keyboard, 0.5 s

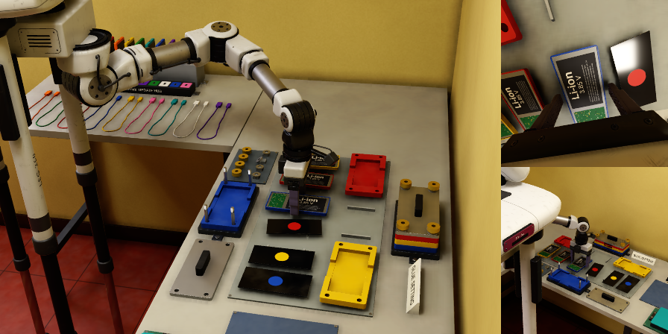R 81 905 1365, 0 100 -1, -24 -1 -97, 85. Base. Camera 929, -2 51 86, 100 4 0

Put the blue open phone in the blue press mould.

> x23
